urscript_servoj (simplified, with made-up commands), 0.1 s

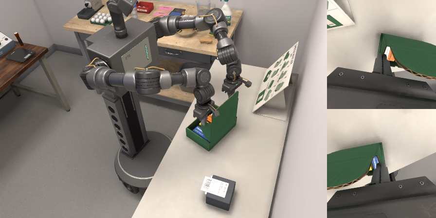R joints 109 0 -116 73 -71 26 -13, 588 -56 207, 0 0 -100, -8 -100 0, 2. L joints 109 13 -118 74 -72 24 -40, 617 170 205, 0 0 -100, -18 -98 0, 2. Torso joints 794. Base. Camera 1085 -848 1292, -48 50 -72, 79 61 -11
right: servoj([1.9023, 0.0061, -2.0254, 1.2655, -1.2390, 0.4496, -0.2311])
right: rq_move(251)
left: servoj([1.8958, 0.2254, -2.0574, 1.2830, -1.2615, 0.4168, -0.7033])
left: rq_move(251)
set_torso([0.794])
set_base([0.000, 0.000, 0.0000])

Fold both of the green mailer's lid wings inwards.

right: servoj([1.8938, -0.0212, -2.0341, 1.2303, -1.2346, 0.4594, -0.0614])
right: rq_move(255)
left: servoj([1.8979, 0.1971, -2.0816, 1.2574, -1.2435, 0.4465, -0.5154])
left: rq_move(254)
